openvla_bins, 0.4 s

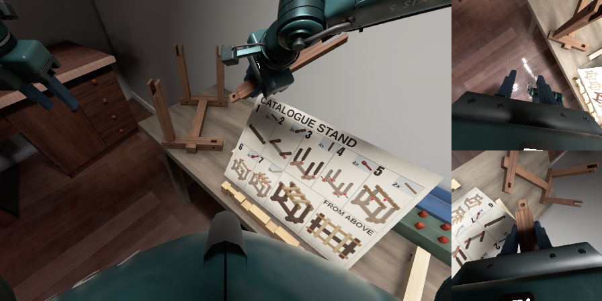R 65 -158 453, -17 9 98, -39 -92 1, 32. L -351 -101 390, 0 45 89, 100 0 0, 43. Base. Head 0 48. Camera 1350, 0 -67 -74

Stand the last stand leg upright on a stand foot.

79 147 183 142 135 37 0 128 128 128 128 128 128 99 128 128 128 128 128
